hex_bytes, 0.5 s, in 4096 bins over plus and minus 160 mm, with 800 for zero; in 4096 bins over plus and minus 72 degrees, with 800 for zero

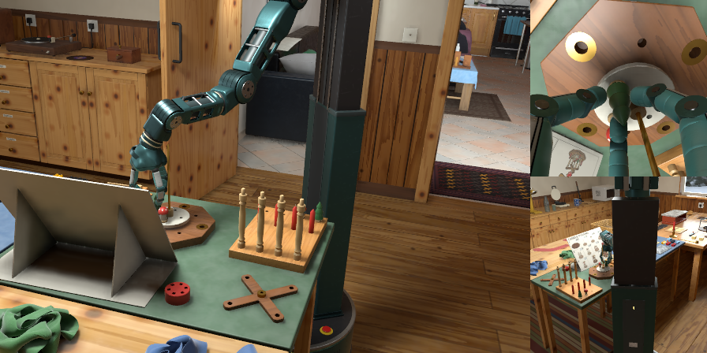R -275 634 1336, 13 99 -3, 99 -13 5, 27, tips 0 -22 152, 19 11 152, -19 11 152. Base. Camera 1502, 2 38 92, 100 -5 0

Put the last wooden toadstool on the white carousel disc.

8417BD5C0800800800B778007B07FF8558327FE7BF82C7FE800800800
